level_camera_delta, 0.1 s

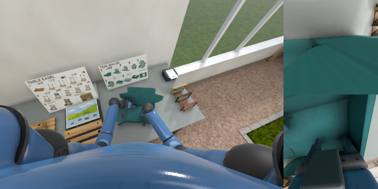R 39 871 298, 1 99 10, 100 0 -7, 70. L -66 854 376, 56 80 21, 83 -52 -21, 0. Base. Camera 887, 0 86 51, 100 0 0

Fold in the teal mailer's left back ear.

R500510500500500501499 L500501502500500500500 B500500500
